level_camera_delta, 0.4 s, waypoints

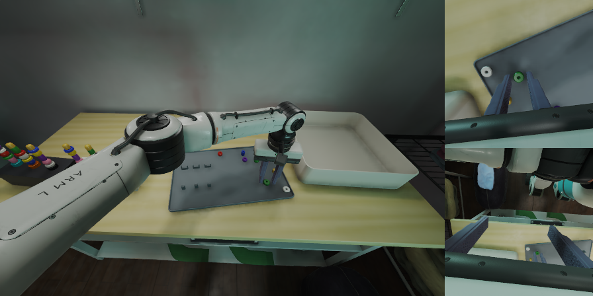R 292 150 18, 0 100 0, -99 0 11, 128. L 160 477 333, 0 100 0, -99 0 12, 33. Base. Camera 505, 0 70 72, 100 0 0

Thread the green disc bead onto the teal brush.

R500500500 L500509500500500500500 B500500500
